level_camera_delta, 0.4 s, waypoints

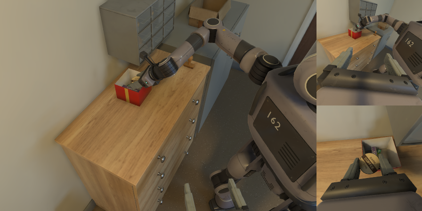R -94 721 774, -64 67 36, 42 -8 90, 55. L 122 541 213, -7 28 96, 99 -4 9, 94. Camera 864, 0 75 66, 100 0 0

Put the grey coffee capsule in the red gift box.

R508501523500500500490 L500500500
